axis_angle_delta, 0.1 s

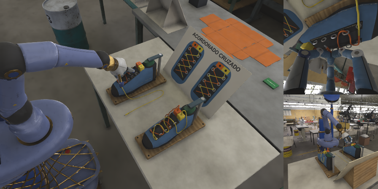R 573 37 144, 57 29 -77, -60 79 -15, 1, tips 0 -10 132, 10 6 133, -4 2 133. Base. Camera 282 -612 856, 31 53 -79, 86 -51 0

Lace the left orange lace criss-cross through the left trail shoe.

position: 0.2 0.0 -0.1; rotation: 0.42 -0.87 -0.27 0.9; gripper: 0.0; thumb: 0.0 0.3 -0.1; index: -0.3 -0.2 -0.2; middle: 0.4 -0.2 -0.3
base: 0.0 0.0 0.0
